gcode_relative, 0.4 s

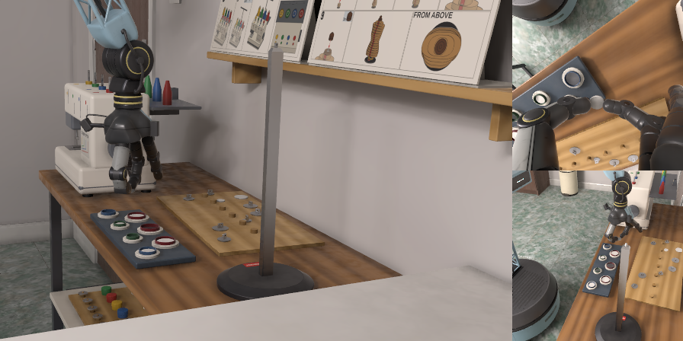R 704 160 61, 1 1 -100, 44 90 1, 18, tips 0 -23 158, 30 119 161, 0 18 160, -30 119 161. Camera 507 -1286 418, 31 93 -21, 95 -31 4

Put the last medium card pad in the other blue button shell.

G91 G1 X-38.8 Y-26.7 Z-0.6 A0.0 B0.0 C1.3 S15.7
